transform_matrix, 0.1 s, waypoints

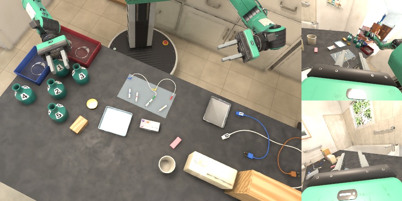R 512 -414 251, 97 21 10, 22 -97 -12, 40. L 549 194 268, 8 -98 -18, -97 -12 22, 40. Camera 959 -210 962, -35 13 -93, 18 98 7
right matrix: -0.067 0.219 0.973 0.512 -0.142 -0.968 0.208 -0.414 0.988 -0.125 0.096 0.251; gripper: 0.040
left matrix: 0.233 -0.969 0.080 0.549 -0.154 -0.118 -0.981 0.194 0.960 0.216 -0.177 0.268; gripper: 0.040

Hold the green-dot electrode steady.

right matrix: -0.183 0.412 0.893 0.540 -0.117 -0.911 0.396 -0.367 0.976 -0.032 0.215 0.275
left matrix: 0.238 -0.966 0.102 0.550 -0.177 -0.146 -0.973 0.167 0.955 0.213 -0.206 0.251
